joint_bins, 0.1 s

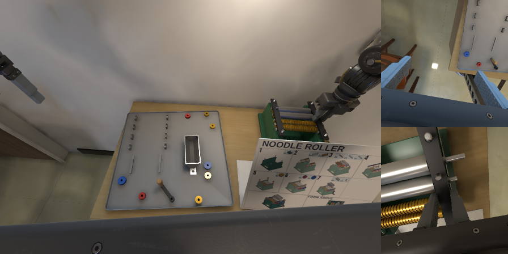R joints 104 61 -126 82 -68 10 120, 493 -558 139, -1 0 -100, -15 -99 0, 22. L joints 151 50 -135 118 -80 33 136, 420 400 396, 0 0 -100, -17 -98 0, 110. Torso joints 807. Base. Head -3 56. Camera 121 -4 671, 56 -3 -83, -5 -100 0

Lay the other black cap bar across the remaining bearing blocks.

128 128 128 128 128 128 128 78 128 128 128 128 128 128 128 255 128 128 128 128 128 128
